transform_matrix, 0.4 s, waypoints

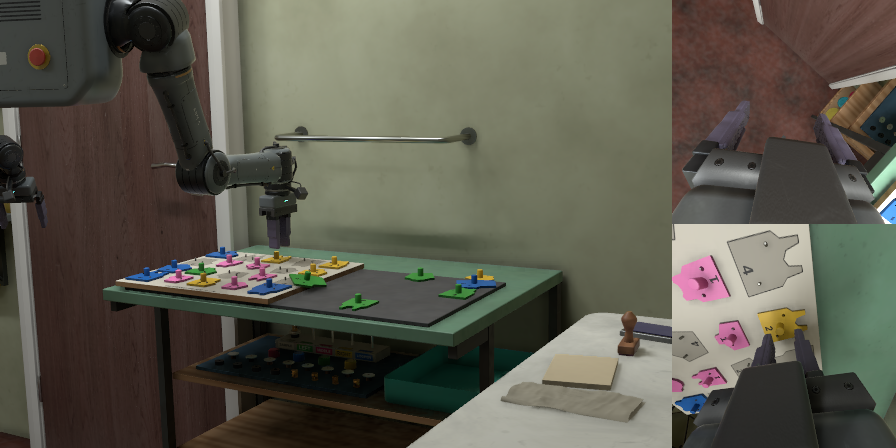R 522 -330 69, 0 1 -100, 93 -36 0, 30. L 437 330 130, 42 9 -91, 20 -98 0, 94. Base. Camera -1808 -1055 503, 96 24 -16, 24 -97 -3
right matrix: 0.358 0.934 0.002 0.522 0.934 -0.358 0.005 -0.330 0.005 0.000 -1.000 0.069; gripper: 0.030
left matrix: 0.886 0.204 0.416 0.437 0.186 -0.979 0.085 0.330 0.425 0.002 -0.905 0.130; gripper: 0.094
base: 0.000 0.000 0.000

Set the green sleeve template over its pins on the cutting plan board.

right matrix: 0.662 0.749 -0.003 0.479 0.749 -0.662 0.001 -0.477 -0.001 -0.003 -1.000 0.069
left matrix: 0.886 0.205 0.416 0.437 0.186 -0.979 0.086 0.330 0.425 0.001 -0.905 0.130
